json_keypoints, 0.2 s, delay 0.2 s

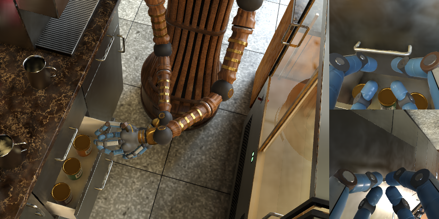R 765 -166 531, 74 -54 -39, 65 48 59, 14, tips 0 -17 179, 17 0 178, 0 17 179, -17 0 178. L 856 -240 859, 24 -94 -24, -69 -34 64, 38, tips 0 29 179, 29 0 178, 0 -29 178, -29 0 179. Camera 1448 121 2325, -49 -8 -87, -26 96 6
{"right": {"points": [675.7, -100.9, 578.0, 753.9, -174.2, 521.5, 776.1, -158.0, 541.4], "thumb": [0.0, -16.7, 178.8], "index": [16.8, -0.1, 178.3], "middle": [0.0, 16.8, 178.6], "ring": [-16.8, -0.1, 178.3]}, "left": {"points": [827.2, -127.6, 888.0, 835.9, -250.3, 877.7, 875.7, -230.6, 840.3], "thumb": [0.0, 28.9, 178.6], "index": [28.5, 0.0, 178.3], "middle": [0.0, -28.7, 178.3], "ring": [-29.1, 0.0, 178.8]}}

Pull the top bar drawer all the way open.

{"right": {"points": [676.0, -100.5, 568.6, 754.1, -173.9, 511.9, 776.7, -157.4, 532.1], "thumb": [0.0, -17.0, 178.9], "index": [17.1, 0.0, 178.5], "middle": [0.0, 17.1, 178.7], "ring": [-17.1, 0.0, 178.4]}, "left": {"points": [826.8, -127.1, 878.8, 835.5, -249.8, 868.5, 875.4, -230.1, 831.0], "thumb": [0.0, 28.8, 178.8], "index": [28.9, 0.0, 178.5], "middle": [0.0, -29.1, 178.5], "ring": [-29.1, 0.0, 178.5]}}
